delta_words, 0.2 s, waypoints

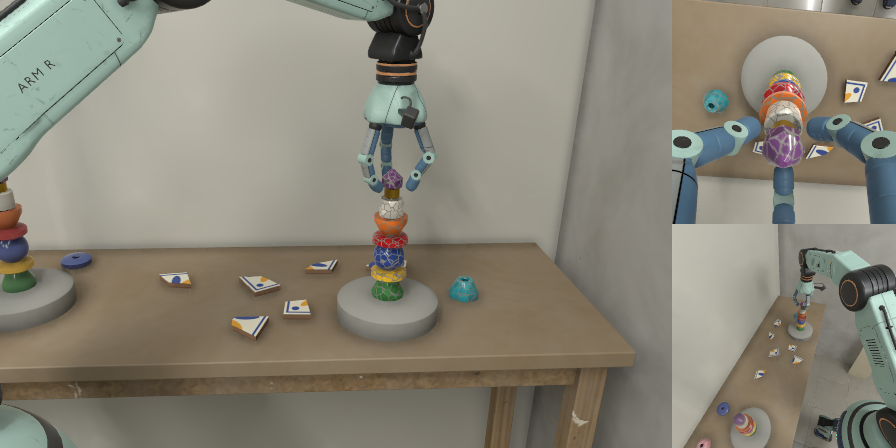R 89 274 881, 0 100 0, -93 0 38, 43, tips 0 -30 147, 25 15 147, -26 15 147. Base. Camera 514, 0 37 93, 100 -1 0

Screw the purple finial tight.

R right 0 ccw 26 open 1t500499499i501501500m500500500 B500500500
